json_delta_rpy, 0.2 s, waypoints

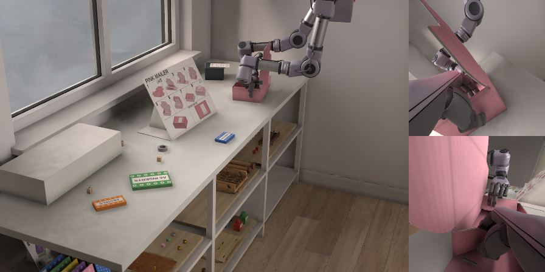R 358 -109 807, -53 12 -84, 1 99 14, 0, tips 4 46 120, 21 50 122, 5 58 126, -11 49 119, -29 53 110. L 374 86 830, -1 -34 -94, 1 94 -34, 43, tips 15 -26 123, 24 -83 125, 5 -85 125, -11 -40 62, -27 -38 57. Base. Camera -43 2796 1793, 22 -89 -41, -97 -24 1

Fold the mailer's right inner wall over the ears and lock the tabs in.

{"right": {"position": {"x": -0.9, "y": -2.1, "z": -1.1}, "rotation": {"roll": 0.0, "pitch": -0.1, "yaw": 0.2}, "thumb": {"thumb_x": 12.5, "thumb_y": 24.6, "thumb_z": -11.5}, "index": {"index_x": -1.9, "index_y": -24.3, "index_z": -15.1}, "middle": {"middle_x": 0.0, "middle_y": -8.8, "middle_z": -3.3}, "ring": {"ring_x": -0.1, "ring_y": -1.2, "ring_z": -0.6}, "little": {"little_x": -0.2, "little_y": -1.1, "little_z": -0.1}}, "left": {"position": {"x": 4.0, "y": -5.1, "z": -0.9}, "rotation": {"roll": -1.7, "pitch": 0.1, "yaw": -0.5}, "grip": 0.40, "thumb": {"thumb_x": 0.0, "thumb_y": -1.7, "thumb_z": 0.0}, "index": {"index_x": 0.1, "index_y": 3.6, "index_z": 0.0}, "middle": {"middle_x": 0.0, "middle_y": 2.0, "middle_z": 0.0}, "ring": {"ring_x": 0.1, "ring_y": -0.6, "ring_z": 0.7}, "little": {"little_x": 0.0, "little_y": 0.0, "little_z": -0.1}}, "base": {"forward": 0.0, "left": -0.1, "turn_left": 0.0}}
